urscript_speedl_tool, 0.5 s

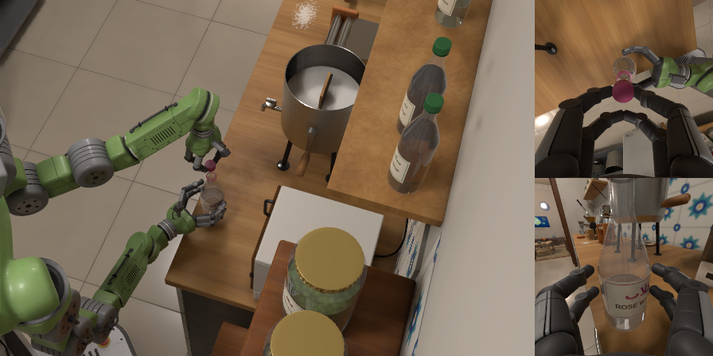R -95 1881 1051, 72 5 69, 69 0 -72, 80, tips 18 -49 147, 18 47 147, -18 47 147, -18 -47 147. L -108 1712 1070, 0 100 0, -68 0 -73, 22, tips 18 17 145, 18 -20 146, -18 -5 141, -18 5 141. Camera 1946, 3 86 51, 100 -4 0

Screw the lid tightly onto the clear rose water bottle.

speedl(in_tool([0.000, 0.001, 0.004, -0.02, 0.00, 0.00]), a=5) # right
rq_move(81) # right
set_thumb([0.000, -0.005, 0.000]) # right
set_index([0.000, 0.010, 0.000]) # right
set_middle([0.000, 0.010, 0.000]) # right
set_ring([0.000, -0.010, 0.000]) # right
speedl(in_tool([0.000, 0.001, 0.000, 0.00, 0.00, 0.00]), a=5) # left
rq_move(241) # left
set_thumb([0.000, 0.000, 0.000]) # left
set_index([0.000, 0.000, 0.000]) # left
set_middle([0.000, 0.000, 0.000]) # left
set_ring([0.000, 0.000, 0.000]) # left
